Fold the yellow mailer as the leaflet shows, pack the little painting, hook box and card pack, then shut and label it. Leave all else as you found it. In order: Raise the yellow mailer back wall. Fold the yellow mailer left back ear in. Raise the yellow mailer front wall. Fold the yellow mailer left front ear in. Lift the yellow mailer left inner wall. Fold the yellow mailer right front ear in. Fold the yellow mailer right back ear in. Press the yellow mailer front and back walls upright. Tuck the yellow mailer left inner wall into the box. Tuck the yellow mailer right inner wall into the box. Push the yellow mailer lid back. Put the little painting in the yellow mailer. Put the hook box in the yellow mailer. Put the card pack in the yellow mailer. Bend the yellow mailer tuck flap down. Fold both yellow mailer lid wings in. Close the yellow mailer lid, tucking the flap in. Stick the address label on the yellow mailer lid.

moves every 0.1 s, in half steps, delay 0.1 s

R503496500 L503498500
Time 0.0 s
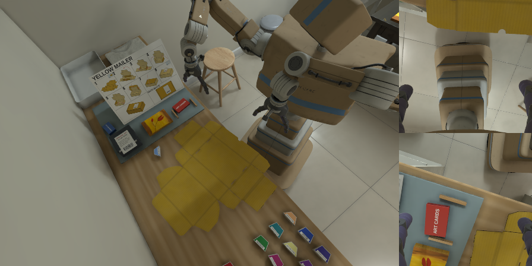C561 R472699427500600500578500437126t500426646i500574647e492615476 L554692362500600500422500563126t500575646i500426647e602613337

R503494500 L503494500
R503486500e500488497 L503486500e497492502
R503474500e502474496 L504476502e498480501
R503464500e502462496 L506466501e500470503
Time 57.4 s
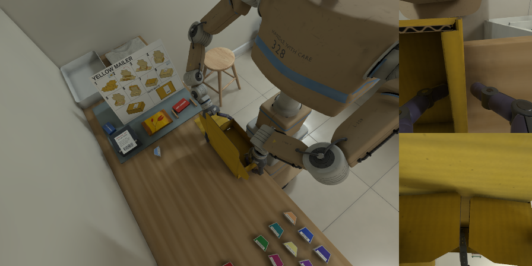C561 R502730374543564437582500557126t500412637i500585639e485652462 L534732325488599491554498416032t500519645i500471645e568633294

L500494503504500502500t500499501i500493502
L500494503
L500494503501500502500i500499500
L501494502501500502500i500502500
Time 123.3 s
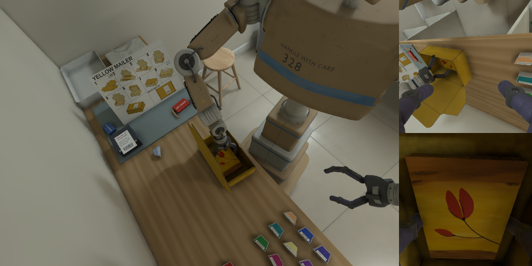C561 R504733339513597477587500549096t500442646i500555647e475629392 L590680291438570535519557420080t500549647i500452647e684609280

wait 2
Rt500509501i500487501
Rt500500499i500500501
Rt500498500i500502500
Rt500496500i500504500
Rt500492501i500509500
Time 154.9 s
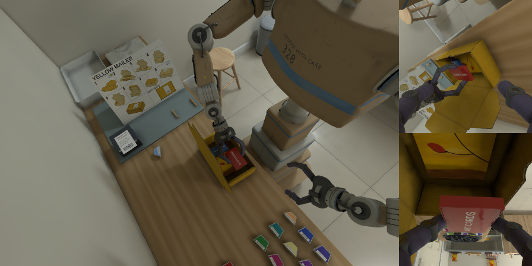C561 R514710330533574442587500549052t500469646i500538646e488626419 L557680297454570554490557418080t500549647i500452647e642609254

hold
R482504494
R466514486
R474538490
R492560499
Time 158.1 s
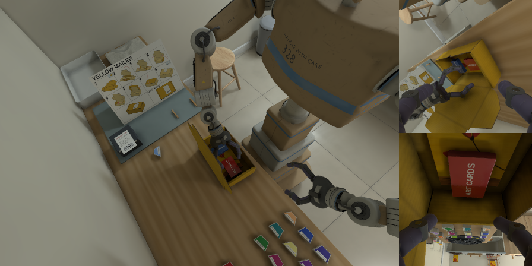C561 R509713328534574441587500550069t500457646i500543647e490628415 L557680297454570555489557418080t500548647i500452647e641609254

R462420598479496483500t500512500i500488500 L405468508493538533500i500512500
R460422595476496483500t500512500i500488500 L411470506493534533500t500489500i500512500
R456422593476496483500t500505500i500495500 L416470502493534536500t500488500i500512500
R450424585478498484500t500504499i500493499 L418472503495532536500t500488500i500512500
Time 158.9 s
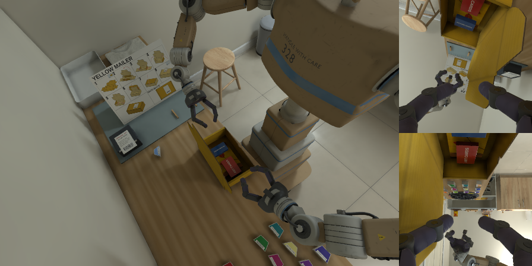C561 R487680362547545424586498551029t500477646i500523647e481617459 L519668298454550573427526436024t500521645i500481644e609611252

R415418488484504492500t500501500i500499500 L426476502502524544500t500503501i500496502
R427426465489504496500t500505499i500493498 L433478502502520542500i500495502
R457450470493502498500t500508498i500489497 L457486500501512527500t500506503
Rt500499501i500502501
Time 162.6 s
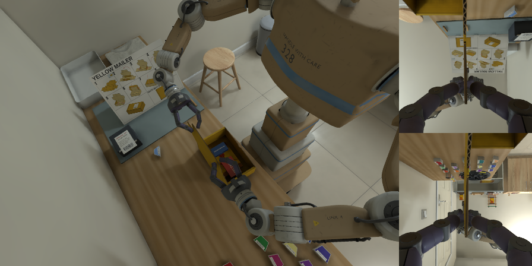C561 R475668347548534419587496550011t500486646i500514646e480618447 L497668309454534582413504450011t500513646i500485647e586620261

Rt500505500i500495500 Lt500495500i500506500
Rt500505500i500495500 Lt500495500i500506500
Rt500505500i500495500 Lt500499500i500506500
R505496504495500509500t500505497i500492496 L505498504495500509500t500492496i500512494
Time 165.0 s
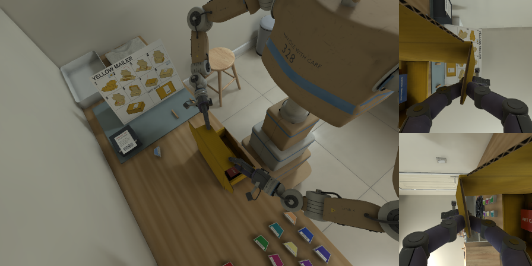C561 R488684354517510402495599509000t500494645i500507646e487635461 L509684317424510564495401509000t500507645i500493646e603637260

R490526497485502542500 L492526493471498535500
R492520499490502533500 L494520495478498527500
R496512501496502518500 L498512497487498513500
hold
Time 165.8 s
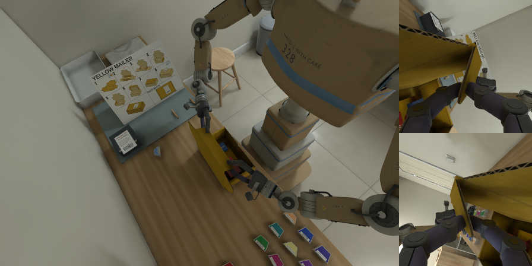C561 R486688353514504401469595499000t500494645i500508646e489641457 L508688316421504562516405527000t500506645i500493647e601642264

R512472509519498450500t500497500i500503500e483458514 L514472505534502459500t500503500i500497500
R508468507518500448500t500495500i500505500e485460514 L508468504535500460500t500505500i500495500
R502466503516500449500t500486500i500513500 L502464503536500462500t500514499i500486499
R500464500515502451500t500485500i500511500 L500464500536498462500t500515500i500488500
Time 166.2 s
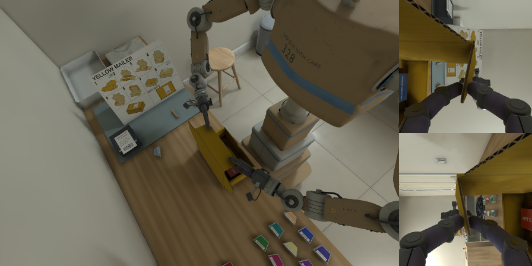C561 R488682355517511402506599512004t500490645i500510646e486632462 L510682317424511564486401501004t500510646i500490647e604635259

R498464504513502452500t500486500i500508500 L502464496535498463500t500511500i500491500
R495470526513500462500t500496500 L522470480525498470500t500502500i500497500
R488478553515500473500t500502500 L540478464516498475500t500498500
R479488557523506474500 L537486453511496466500
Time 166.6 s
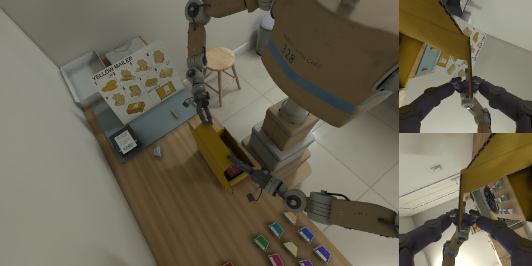C561 R487676357520515403539590522029t500475646i500521646e485627467 L511676315426515566462410478029t500524646i500479647e608630256

R468496547534510469500 L523496449510492454500e519448482
R461504531544514466500 L507504451508486445500
R460508516549516465500 L494508457506484442500
R459510512550516463500 L488510459505484438500
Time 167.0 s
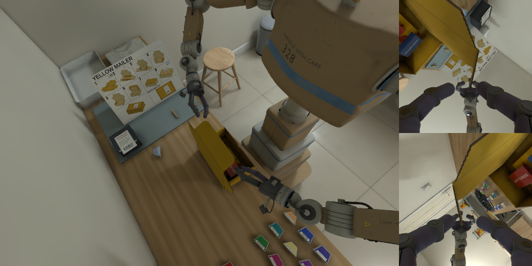C561 R480676367519533408559571537026t500478646i500521646e485617474 L516676304430533563438429468026t500522646i500479647e614620253

R459510512552516462500e480448458 L488512459505482435500
R459512512553518464500 L490512457504482436500
R457512510551518465500 L490512457505484438500
R459512509551516465500 L488512459505484438500
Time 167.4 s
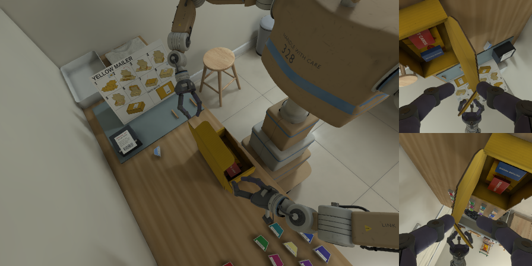C561 R471679370521560423580535549026t500478646i500521646e482607467 L514679295444560557418465456026t500522646i500479647e606611253

R462510510548516467500 L489510463504484441500
R478504507531510481500 L494504479502490463500
R495500504512504493500 L499500496499496486500
hold
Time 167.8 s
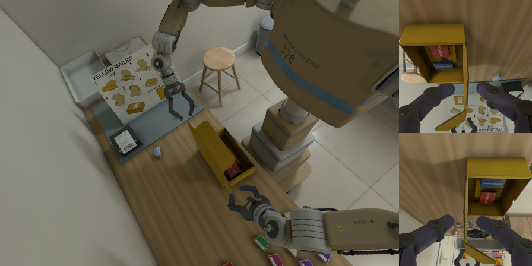C561 R463683372529576442589500545026t500478646i500521646e479602452 L512682287465576554416500446026t500522646i500479647e590606257

L505498504
hold
hold
hold
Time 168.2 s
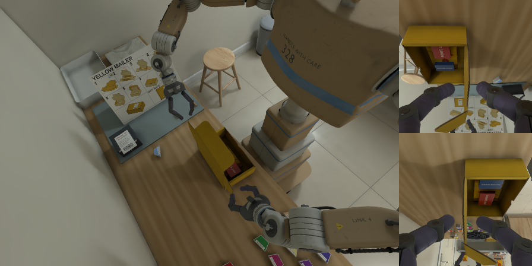C561 R463682372529577443589500545026t500478646i500521646e479602452 L512682287465577554416500446026t500522646i500479647e590606257

R503498500 L501500502
R503498500
R503498500
hold
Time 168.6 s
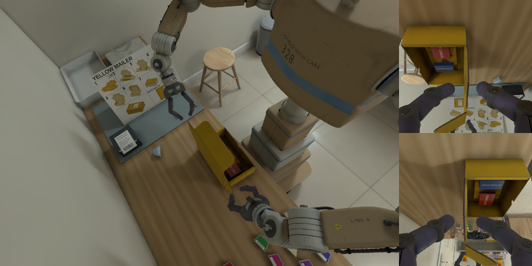C561 R463683372529577443589500545026t500478646i500521646e479602452 L512683287465577554416500446026t500522646i500479647e590606257

hold
R506506495500496503500 L498506507500506503500
R510516487498494504500 L493514513498510504500
R512524480 L490522520498508504500
R512526480498500501500 L488526524
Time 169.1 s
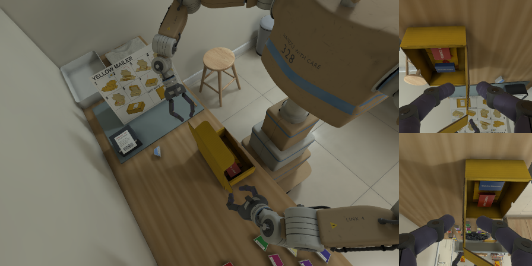C561 R464685370529577443588501547026t500478646i500521646e479603450 L511685288466577555414499449026t500522646i500479647e588607258

R514528479 L488530524
R514528479 L488526524
R510516487 L495516514
hold
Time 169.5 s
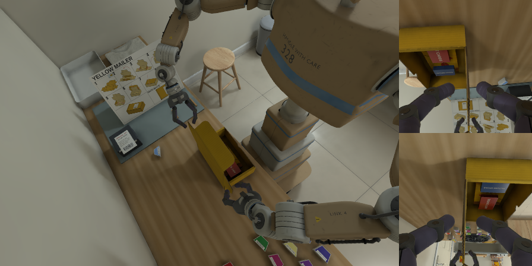C561 R466691366529576443588502547026t500478646i500521646e479608446 L508691293467577555413498450026t500522646i500479647e584611261

hold
L502496503
hold
hold
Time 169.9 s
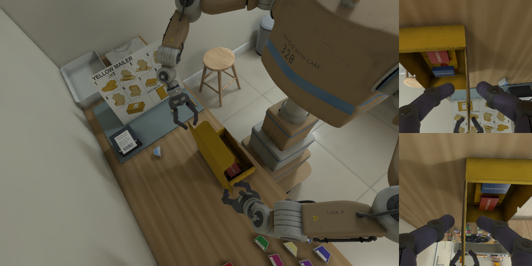C561 R467692365529576442588502547026t500478646i500521646e479608446 L508692293466577555413498450026t500522646i500479647e584612261

R501496502
L504496502
hold
R504496502
hold
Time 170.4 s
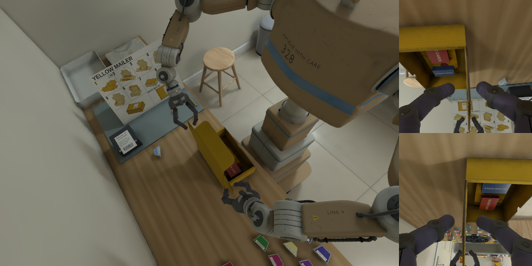C561 R467692365529576442588502547026t500478646i500521646e479608446 L508692293466577555413498450026t500522646i500479647e584611261

hold
Rt500504500i500495500 Lt500496500i500505500
hold
Lt500496500i500505500
Rt500504500i500495500 Lt500496501i500505500
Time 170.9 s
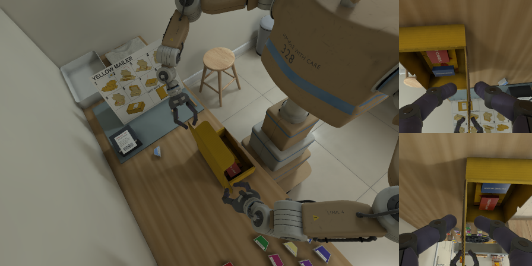C561 R467692365529576442588502547018t500482646i500517647e479608446 L508692293466577555413498450018t500518646i500483647e584611261

Ri500495500 Lt500496501i500505500
Rt500504500i500495500 Lt500496500i500505500
Rt500504500i500495500 Lt500494500i500505500
Rt500504500i500495500 Lt500494500i500505500
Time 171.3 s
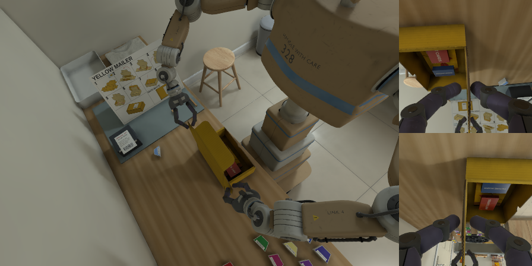C561 R467692365529576442588502547010t500486646i500512647e479608446 L508692293466577555413498450010t500514646i500488647e584611261

Rt500504500i500495500 Lt500495500i500505500
Rt500504501i500495500 Lt500499500i500506500
Rt500504501i500495500 Lt500498499i500503499
Rt500499500i500499500 Lt500494497i500508496
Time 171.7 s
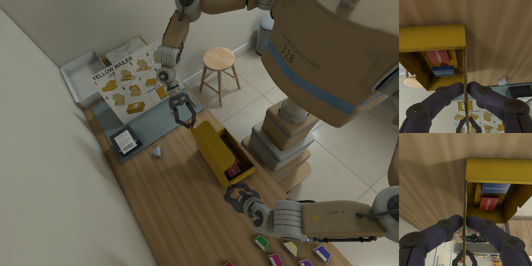C561 R467692365529576442588502547001t500490646i500508647e479608446 L508692293466577555413498450001t500510647i500492647e584611261

Rt500503498i500493497 Lt500489495i500512493
Rt500508495i500487493 Lt500488494i500514492
Rt500511495i500484492 L503496500i500514493
Ri500486492 Lt500489495
R504496505498512501500i500485493 L505496504500488500500
R509498505498530501500 L509498505500468500500
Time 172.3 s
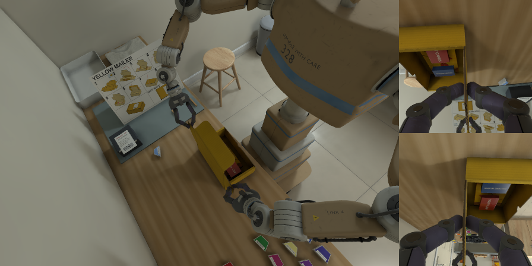C561 R467692365529576442589502546000t500491645i500505646e479608446 L508692293466577555414498449000t500508645i500493646e584611261

R513498507500544500500 L515498509500454503500e552510475
R516496508500550500500 L516496508500450503500
R518498506497552500500 L517498512501448502500
R523498507497550500500e507512535 L518498516501448502500
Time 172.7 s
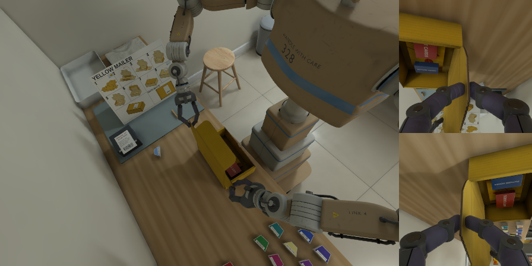C561 R469692366508576436599503516000t500490646i500505646e480609456 L509692295449576540435497424000t500508646i500493646e594613256

R532498508498546494500e505510519 L521498524507450499500
R541498504499544483500e502506509 L525498532515454493500
R546500494498538471500 L520498542524460489500
R550500483497532464500t500512495i500488494 L513500553531466484500
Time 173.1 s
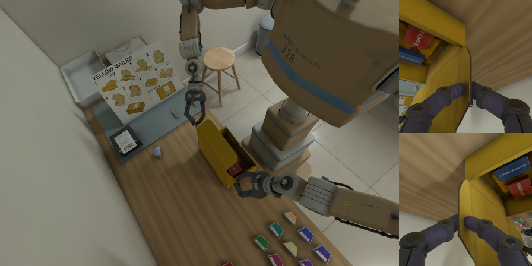C561 R476692367493576435597491479000t500490646i500504646e481612462 L514692300440576526469508405000t500508646i500494646e600617255

R547502479497532464500 L506500553533466484500
R538502478495538468500 L500502546531462488500
R528502478494542477500i500486493 L497502535522458493500
R523502477497544487500 L493502531513454495500
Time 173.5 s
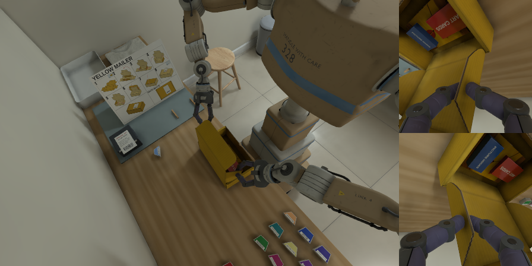C561 R483692363491576435583470453000t500492645i500507647e481615459 L515692309439576524499530404000t500507645i500492647e597621256

R525508486494534499500t500508496i500483491 L501508530505464504500t500491496i500516492
R534518501489516516500 L518518529494484518500
R538528513485504527500e521566524 L531526529485496527500e537564509
R537532515483500531500e532582531 L532532525482500529500e551580516
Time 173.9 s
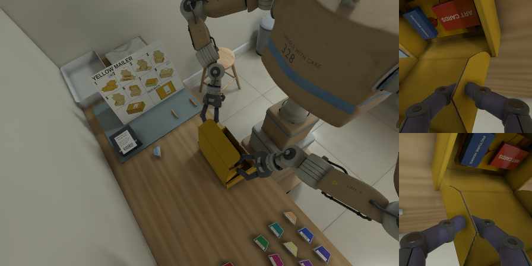C561 R488694362477571433576471442000t500492644i500507647e481621457 L516694314430571513512529405000t500507645i500492647e596626258

R529534515482500532500e541594526 L529534521481502530500e551590529
R525538516482500532500 L527538515481502530500
R519538515483498534500 L523538510479500532500
R515536513483498534500 L521538507477500533500
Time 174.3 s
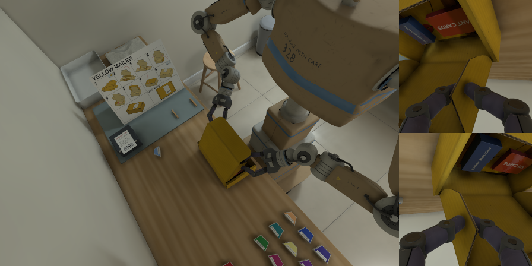C561 R494701366463556426581481445000t500492644i500507647e489639463 L522701317418557505508520402000t500506644i500491647e606643263

R514536512483496536500 L518536506477504533500
R514534512485494537500 L516534505476508531500t500493498i500518491
R512524509489494529500 L512526503480506523500
R507510502495496516500 L505512504489504511500
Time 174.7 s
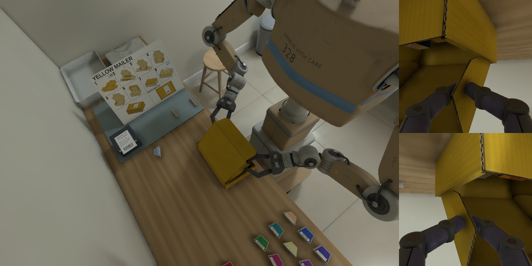C561 R497708368454537419586496449000t500492644i500507647e502656463 L526708318407537500502505400000t500506645i500491647e613659275

hold
hold
R506498501t500506498i500486493
R507500502t500502499i500495498
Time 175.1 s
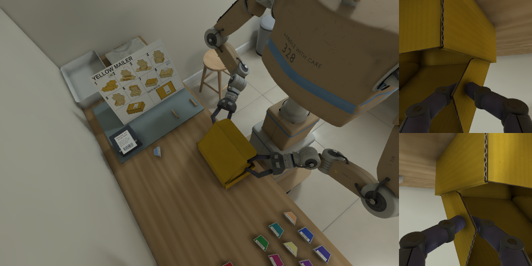C561 R497709369453535419586498449000t500492644i500507647e503657462 L526709318406535500502503400000t500506645i500491647e613659276

R508500504t500499500i500501500
R512500506t500497500i500503500
R523502513t500496500i500505500
R534506517t500490500i500512499e524516517
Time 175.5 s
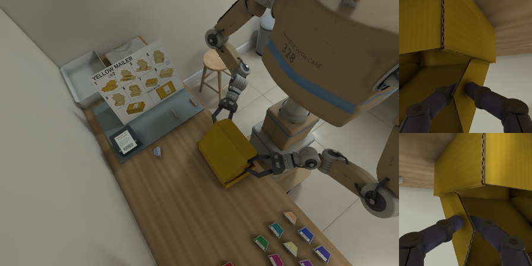C561 R498709370453535419586498450003t500489645i500509647e504657463 L526709318406535500501503400000t500507645i500492647e613659276

R537508522t500489501i500510500e529518521
R534506524499500496500t500493501i500507500e525512526
R512496531501502479500t500500501i500502500e499482544
R488486540502502460500
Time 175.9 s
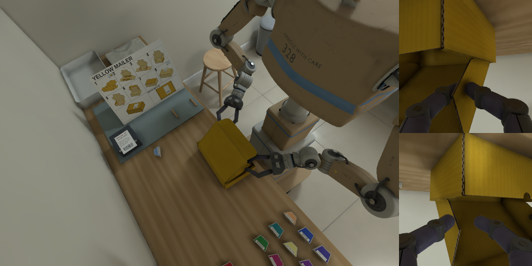C561 R506711374455537419586495450023t500479646i500518647e509660467 L526709318406535500501503400000t500507645i500492647e613659276

R475480542503502452500
R475478540502502450500
R482470532503502449500
R487464523503502449500 Li500519490
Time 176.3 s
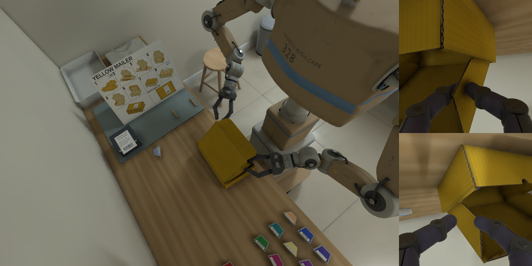C561 R501707383468552420578467447020t500481646i500518647e501646479 L526709318406535500501502400000t500507645i500492647e613659276

R493454511503502449500
R500444500503502449500
R504436492503502449500
R508432484505502448500e474432492
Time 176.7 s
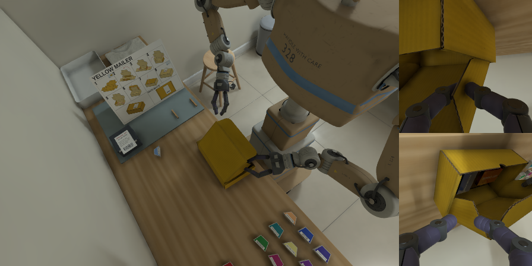C561 R500698384488562422560442445020t500481646i500518647e495628486 L526709318406535500501502400000t500507645i500492647e613659276

R517432469506502449500e467442470
R527436451510504457500
R542458424516506482500
R556480403519506505500
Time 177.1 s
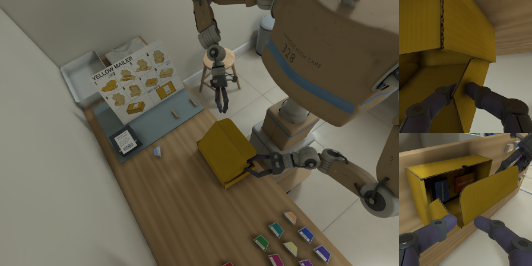C561 R506684374505568427537431438020t500481646i500518647e485616474 L526709318406535500501502400000t500507645i500492647e613659276

R563492395518508516500e455476289
R561496399518508519500
R547510423512506516500
R527526453507504509500
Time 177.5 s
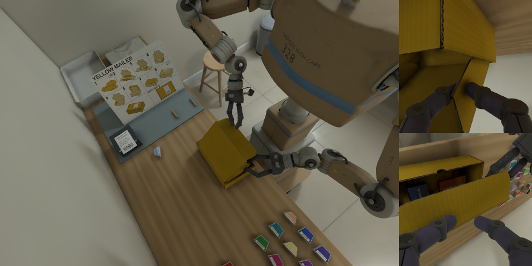C561 R517684355495576435541442430020t500481646i500518647e479611440 L526709318406535500501502400000t500507645i500492647e613659276

R509536485
R500534500501500502500
R498522504
R501506502
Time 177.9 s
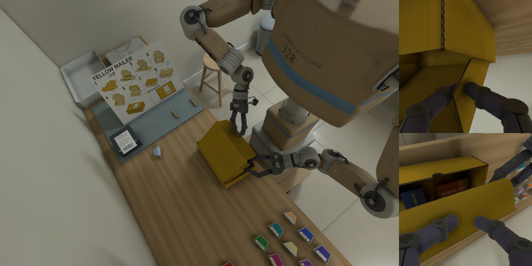C561 R518692351491577437542446427018t500483646i500518647e482615428 L526709318406535500501502400000t500507645i500492647e613659276

Rt500497501
hold
Lt500495498i500515492
Rt500497501 L502498503t500498500i500505498
Rt500496501 L506500505t500501500i500499500
L521502514t500503500i500497500
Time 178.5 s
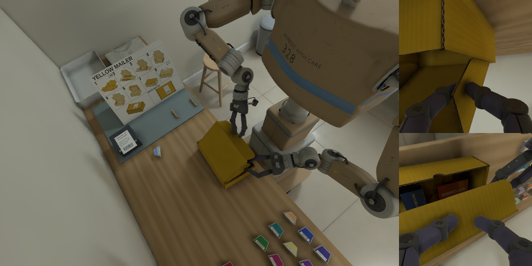C561 R518692351491577437542446428018t500483646i500518647e482616428 L526709318406535500501502400000t500507645i500491647e613659276

L537506522t500505499i500495499
Rt500496501 L544508527t500517500i500484499
L542506518500500500500t500529500i500474499
L542496475507504489500t500530501i500471500
